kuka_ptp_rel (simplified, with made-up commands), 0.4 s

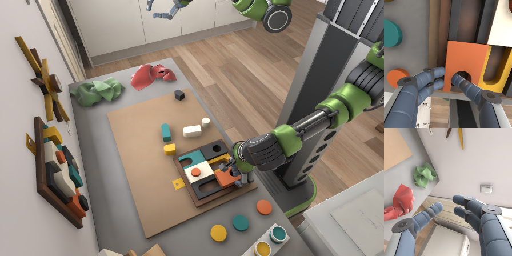R joints 25 -10 141 0 -110 0, 456 -397 1163, 78 -37 -50, 45 -22 87, 17, tips 0 -17 145, 12 16 146, -12 17 147. L joints 3 -8 89 39 -84 82, 401 175 828, 2 3 -100, 1 -100 -3, 8, tips 0 13 144, 12 -12 146, -12 -13 146. Torso joints 778. Base. Camera 700 478 1542, -27 -60 -76, -91 42 -1

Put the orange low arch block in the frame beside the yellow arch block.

R: GRIP(16.8)
L: PTP_REL {A1 0.13, A2 -0.06, A3 -0.62, A4 0.04, A5 0.46, A6 -0.53}
L: GRIP(0.0)
